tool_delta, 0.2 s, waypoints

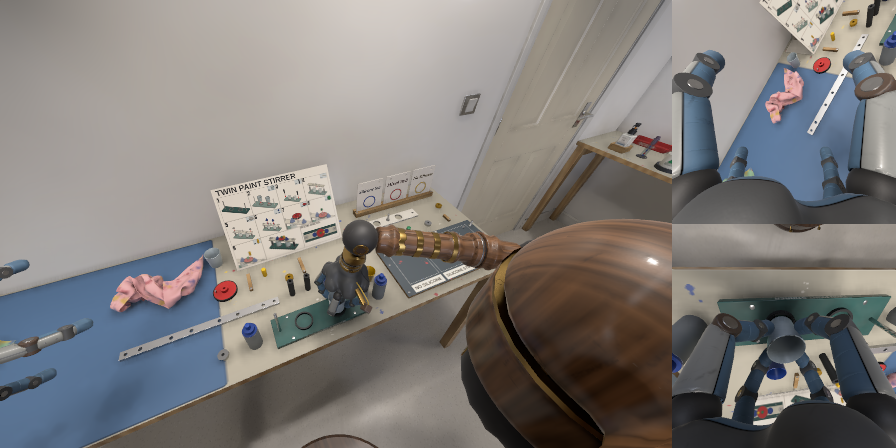R 6 705 422, -18 98 3, -92 -18 36, 46, tips 0 -32 179, 34 0 179, -1 33 178, -31 -1 178. L -565 464 226, 15 54 83, 99 -12 -10, 195, tips 0 110 179, 110 0 179, 0 -110 179, -110 0 179. Base. Camera 773, 0 68 73, 100 0 0

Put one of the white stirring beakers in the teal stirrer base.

R501498505500500500485t500507497i489499496m501489496r508501497 L500501500 B500500500
